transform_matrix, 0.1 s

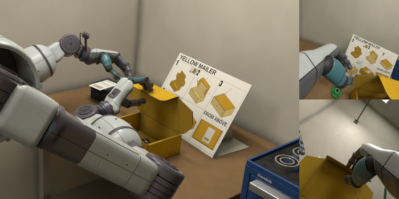R 775 105 213, 94 -1 -33, 33 0 94, 29, tips 21 35 154, 30 84 154, 6 84 154. L 853 311 199, 20 -80 -57, -97 -24 0, 22, tips 21 -37 153, 30 -79 154, 6 -79 154. Base. Camera -324 -1127 873, 63 68 -38, 75 -65 7
right matrix: 0.013 0.334 0.942 0.775 1.000 -0.003 -0.013 0.105 -0.001 0.942 -0.334 0.213; gripper: 0.029; thumb: 0.021 0.035 0.154; index: 0.030 0.084 0.154; middle: 0.006 0.084 0.154
left matrix: 0.134 -0.970 0.203 0.853 -0.552 -0.243 -0.798 0.311 0.823 -0.005 -0.568 0.199; gripper: 0.022; thumb: 0.021 -0.037 0.153; index: 0.030 -0.079 0.154; middle: 0.006 -0.079 0.154
base: 0.000 0.000 0.000

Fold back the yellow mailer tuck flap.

right matrix: 0.014 0.361 0.933 0.769 1.000 -0.006 -0.013 0.105 0.001 0.933 -0.361 0.249; gripper: 0.024; index: 0.030 0.080 0.155; middle: 0.006 0.079 0.153
left matrix: 0.135 -0.970 0.202 0.853 -0.552 -0.243 -0.798 0.311 0.823 -0.004 -0.568 0.199; thumb: 0.022 -0.036 0.153
